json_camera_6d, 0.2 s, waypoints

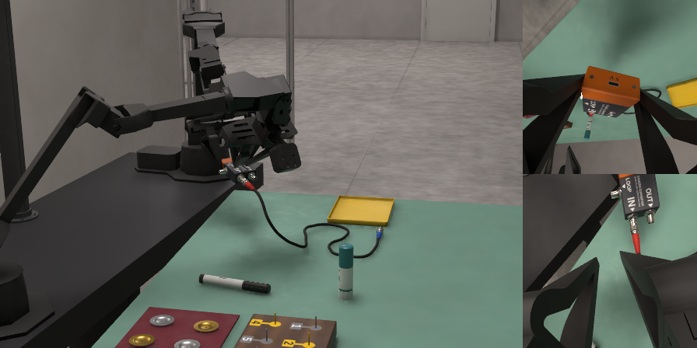R -37 -21 1693, -34 63 70, 83 -15 54, 24. L -62 -23 1847, 21 97 -6, 88 -16 46, 50. Camera 628, -2 -96 -28
{"right": {"position": [-0.037, -0.021, 1.693], "rotation": [-0.441, -0.765, 0.470, 0.831, -0.150, 0.536], "gripper": 0.024}, "left": {"position": [-0.062, -0.023, 1.847], "rotation": [-0.434, 0.150, 0.888, 0.875, -0.164, 0.455], "gripper": 0.050}}

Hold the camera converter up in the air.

{"right": {"position": [-0.036, -0.021, 1.702], "rotation": [-0.443, -0.764, 0.469, 0.829, -0.149, 0.539], "gripper": 0.024}, "left": {"position": [-0.074, -0.023, 1.811], "rotation": [-0.507, 0.134, 0.851, 0.828, -0.200, 0.524], "gripper": 0.045}}
